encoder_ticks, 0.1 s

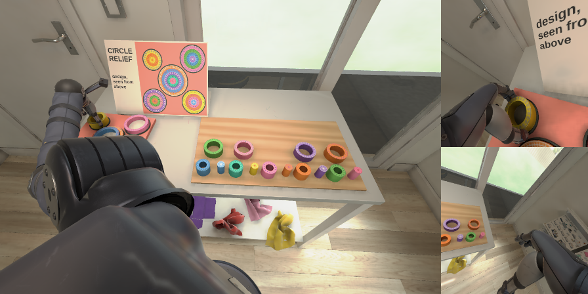R joints 91 34 -64 117 -115 105 -108, 499 -100 348, 0 0 -100, 100 0 0, 96, tips 15 -12 123, 21 106 124, 4 106 125, -13 107 122, -28 104 102. L joints -33 43 72 71 28 -68 31, 95 845 49, 2 -2 -100, 3 -100 2, 67, tips 16 -6 125, 24 -88 126, 6 -88 125, -10 -42 56, -22 -42 51. Torso joints 705. Base. Head 49 52. Camera 99 57 609, 40 47 -79, 75 -66 0
3082,2440,1317,3380,738,3248,823,96,15,-12,123,21,106,124,4,106,125,-13,107,122,-28,104,102,1675,2536,2871,2861,2363,1279,2400,67,16,-6,125,24,-88,126,6,-88,125,-10,-42,56,-22,-42,51,705,0,0,2048,2606,2639

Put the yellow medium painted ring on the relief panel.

3082,2440,1318,3380,738,3248,823,96,15,-12,123,21,106,124,4,106,125,-13,107,122,-28,104,102,1685,2529,2859,2875,2319,1268,2454,66,16,-5,125,24,-89,126,6,-89,125,-11,-43,56,-22,-42,51,705,0,0,2048,2606,2639
